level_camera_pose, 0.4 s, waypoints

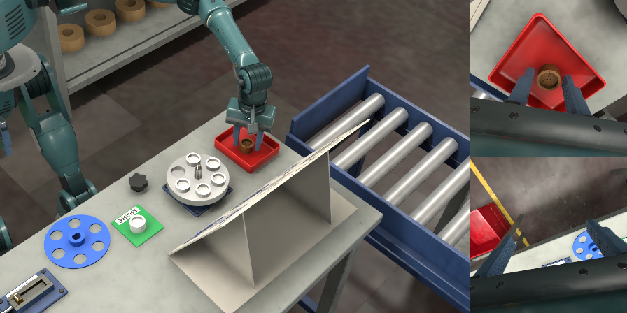R -450 980 865, 0 100 0, 83 0 56, 110. L 113 1123 1090, 0 100 1, -97 -1 24, 44. Base. Camera 1151, 5 73 68, 100 -7 0
R387745466500600500583500556110 L528781523500600501403499524044 B500500500

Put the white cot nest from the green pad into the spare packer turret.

L528776522499600501403499524043
